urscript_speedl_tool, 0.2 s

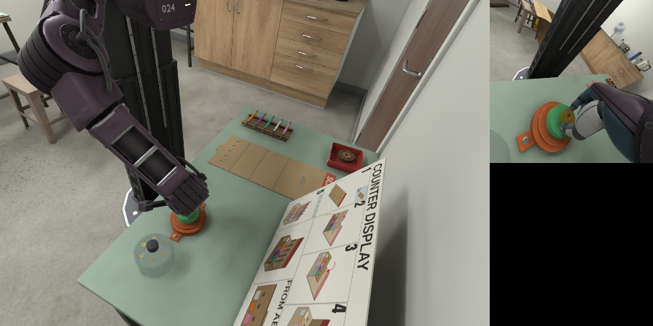R -87 537 379, 0 100 0, -9 0 100, 11, tips 12 23 104, 12 56 105, 6 36 60, -8 34 53, -18 33 48. Base. Camera 598, 7 70 71, 99 -10 0

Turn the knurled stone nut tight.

speedl(in_tool([-0.001, 0.002, -0.001, 0.01, -0.02, 1.92]), a=5)
rq_move(255)
set_thumb([0.000, 0.005, 0.002])
set_index([0.001, -0.010, -0.001])
set_middle([0.000, 0.001, -0.010])
set_ring([0.000, 0.000, -0.007])
set_little([0.002, 0.005, -0.007])
set_base([0.000, 0.000, 0.00])
